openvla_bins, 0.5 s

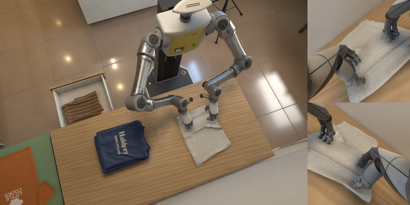R 251 139 1689, 6 26 96, 42 87 -26, 50, tips 13 16 134, 25 81 136, 6 83 135, -12 81 131. L 407 86 1708, -11 31 94, -25 -93 28, 53, tips 13 -15 134, 25 -86 135, 6 -83 134, -12 -82 131. Base. Camera 2459, 0 -33 -94

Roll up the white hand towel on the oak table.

126 123 130 128 128 128 179 127 123 128 128 134 128 128 136 127 128 134 128 126 123 129 127 130 127 195 127 134 127 128 122 128 128 119 127 128 122 128 128 128 128
